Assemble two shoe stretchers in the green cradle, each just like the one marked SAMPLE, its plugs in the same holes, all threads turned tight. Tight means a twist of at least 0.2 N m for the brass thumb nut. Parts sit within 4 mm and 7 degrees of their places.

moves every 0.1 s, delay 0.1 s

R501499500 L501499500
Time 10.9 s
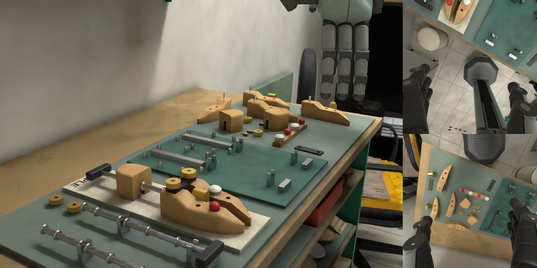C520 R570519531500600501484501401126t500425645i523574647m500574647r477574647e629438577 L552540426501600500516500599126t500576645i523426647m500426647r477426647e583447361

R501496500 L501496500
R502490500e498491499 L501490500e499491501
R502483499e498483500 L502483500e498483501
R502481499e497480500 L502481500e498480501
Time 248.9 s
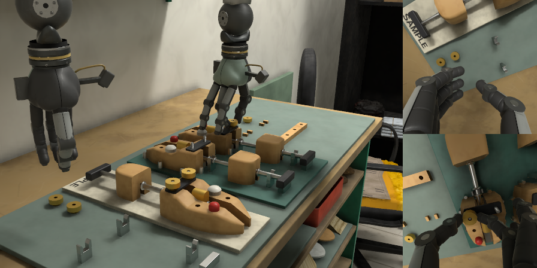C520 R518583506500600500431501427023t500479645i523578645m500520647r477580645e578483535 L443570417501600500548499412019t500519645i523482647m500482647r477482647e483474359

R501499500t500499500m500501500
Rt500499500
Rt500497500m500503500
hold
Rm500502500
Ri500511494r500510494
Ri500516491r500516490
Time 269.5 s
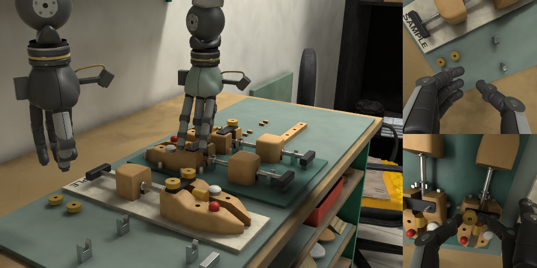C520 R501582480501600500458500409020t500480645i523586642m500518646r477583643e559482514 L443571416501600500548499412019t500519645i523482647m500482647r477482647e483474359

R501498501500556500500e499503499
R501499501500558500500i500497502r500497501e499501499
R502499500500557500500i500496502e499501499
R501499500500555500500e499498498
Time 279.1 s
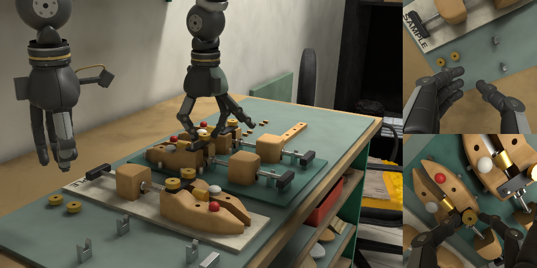C520 R501583480501600501592499540028t500476645i523603629m500522647r477602629e557467506 L443570417501600500548499412019t500519645i523482647m500482647r477482647e483474359

R501499500499508500500t500505500m500495500
R502499500499515501500t500501500m500499500
R502499500500525501500t500503499i500499501m500493498
R502500500500539500500t500507497i500494505m500486495r500496503
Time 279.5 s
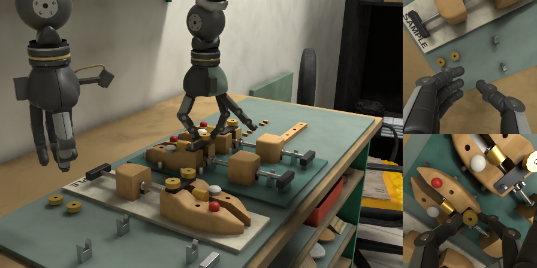C520 R501582480500600500597500523023t500479645i523603629m500520647r477602629e558468507 L443570417501600500548499412019t500519645i523482647m500482647r477482647e483474359

R502500500500551500500t500510496m500483493r500493506
R502499501500556500500t500510496i500494505
R501499501500556500500t500511496i500494505m500484494r500494505
R501499500500556500500i500494505r500494505e499515502
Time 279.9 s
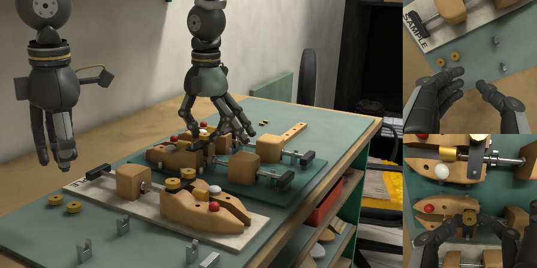C520 R501582480500600500587500451020t500480644i523597634m500518646r477597634e559475511 L443570417501600500548499412019t500519645i523482647m500482647r477482647e483474359

R502499500500557500500i500493505r500493505
R502499500500557500500i500493505
R501499500500557500500i500496503e499509500
R501499501500556500500i500496502e499503499
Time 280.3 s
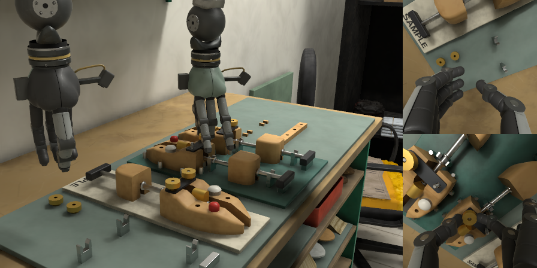C520 R501583480500600500521500402020t500480644i523589640m500518646r477588641e559481514 L443570417501600500548499412019t500519645i523482647m500482647r477482647e483475359

R502499500500557500500i500499500e499501499
R502499500500557500500e499502499
R502499500500556500500i500497502e499501499
R502499500500558500500i500494503e499501499
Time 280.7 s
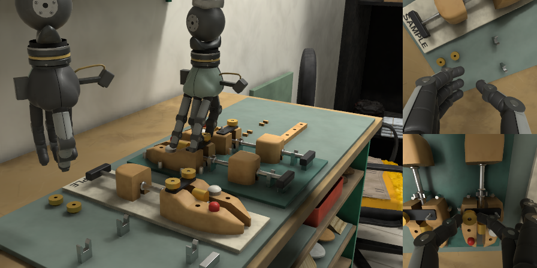C520 R501583480500600500440501420020t500480644i523587641m500518646r477586642e559482514 L443570417501600500548499412019t500519645i523482647m500482647r477482647e483474359

R502499500500556500500e499501499
R502499500500556500500i500498501e498500497
R502499500500556500500i500497501e499503499
R502499500500549500500
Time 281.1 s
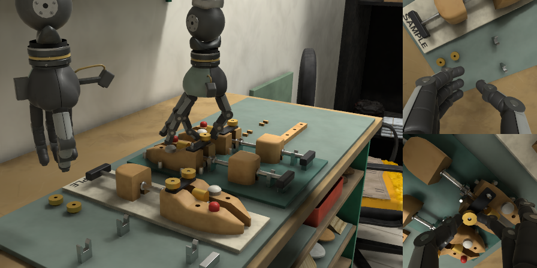C520 R501583480501600500400501492020t500480644i523582643m500518646r477586642e559482514 L443570417501600500548499412019t500519645i523482647m500482647r477482647e483474359

R502499500500539500500
R501499501500523501500i500497501
R502499501500508501500
R502499500500501500500
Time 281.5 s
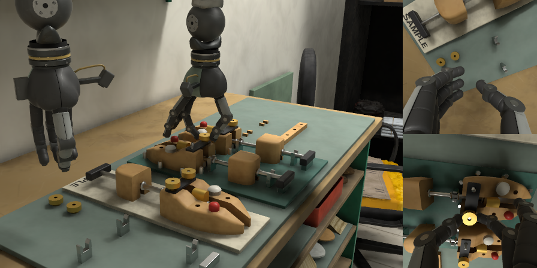C520 R501583480500600500407500538020t500480644i523578645m500517646r477586642e560485515 L443570417501600500548499412019t500519645i523482647m500482647r477482647e483474359

R501499500
hold
Rt500508498m500488496r500502499
R502498500500497500500t500503499m500496499r500501500
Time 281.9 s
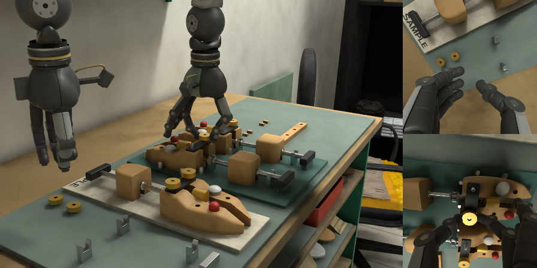C520 R501583480501600500408500538020t500480644i523577645m500517646r477587642e560485515 L443570417501600500548499412019t500519645i523482647m500482647r477482647e483474359

R502498500500491500500t500499500m500501500
R502498500500473500500r500499500e498491497
R501497500500456500500t500499500m500501500
R501497500500448500500t500499500
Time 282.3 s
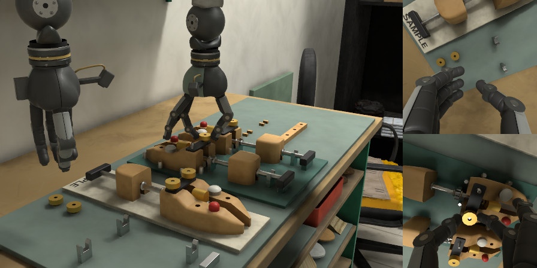C520 R501582480501600500401501511024t500478645i523577645m500520647r477585643e559484514 L443570417501600500548499412019t500519645i523482647m500482647r477482647e483474359

R502498500500446500500t500498500i500502499m500502500r500504498e498485494
R502498501500446500500t500497500
R502499500500447500500t500498500
R502499500500447500500t500499500i500507496m500502500r500508495e497484490
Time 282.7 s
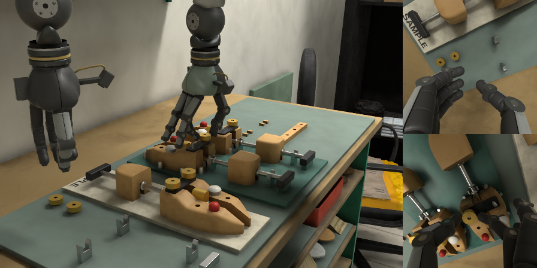C520 R501582480501600501423501436027t500476645i523579644m500521647r477584643e559477512 L443571417501600500548499412019t500519645i523482647m500482647r477482647e483474359

R502499501500447500500i500513493r500512491
R502499500500446500500i500514492r500509493
R502500500500447500500i500516490r500512491
R501499500500446500500i500512491r500511491
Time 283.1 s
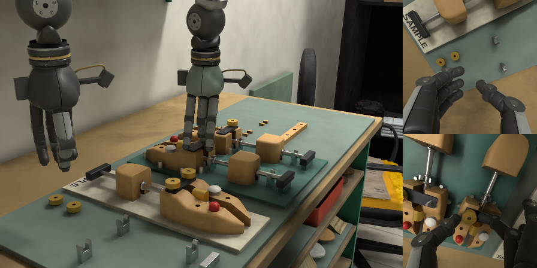C520 R501582480500600501492501400029t500475645i523591638m500523647r477591638e558470508 L443570417501600500548499412019t500519645i523482647m500482647r477482647e483474359

R501499500499446500500i500509493r500509493e499495495
R502499500499447500500r500507494e499502499
R502499501500446500500i500503498r500504496e499505501
R502499501500446500500
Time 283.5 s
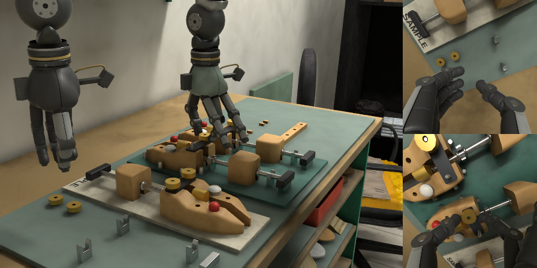C520 R501582479501600500567500426029t500475645i523601630m500523647r477601631e558467507 L443570417501600500548499412019t500519645i523482647m500482647r477482647e483475359

R502500501500447500500r500502498e499499497
R501500500500446501500e499504500
R501500500500447500500r500502498e499506501
R501500500500452500500r500504496e498505499
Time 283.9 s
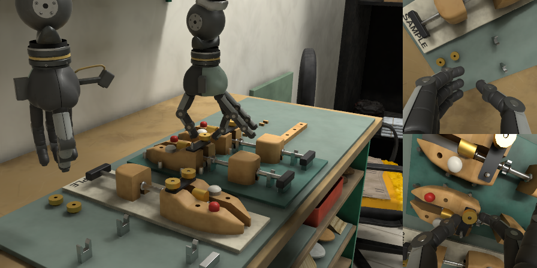C520 R501582480500600500600500496029t500475645i523603629m500523647r477600632e558467506 L443570416501600500548499412019t500519645i523482647m500482647r477482647e483475359

R502501500500461500500
R502501501500478500500r500504496e499502499
hold
R502499500500499501500
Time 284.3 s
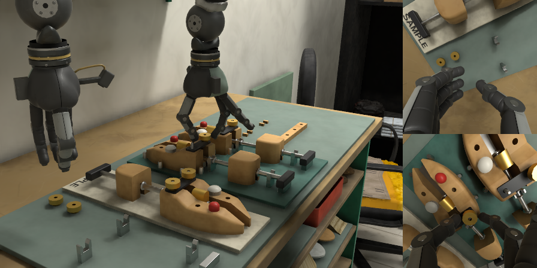C520 R501583480501600500591499541029t500475645i523603629m500523647r477599632e557467506 L443570417501600500548499412019t500519645i523482647m500482647r477482647e483474359

R502499500
hold
Rt500502500m500498500r500504497
R502499501500502500500t500505500m500494500
R502499501500503500500
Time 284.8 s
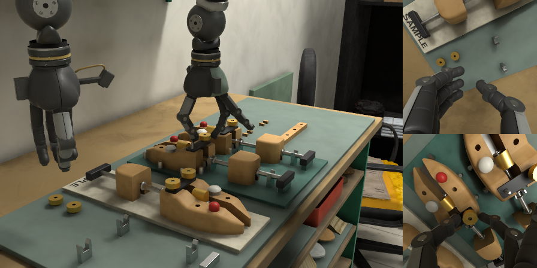C520 R501583480500600500591500542029t500476645i523603629m500523647r477599632e558468507 L443570417501600500548499412019t500519645i523482647m500482647r477482647e483474359

R502499501500505500500t500505500m500494500
R502499500500508500500t500501500m500497499
R502500500500516500500t500504499i500499501m500492497r500498502
R501500500500525500500t500509497i500496504m500486494r500495505
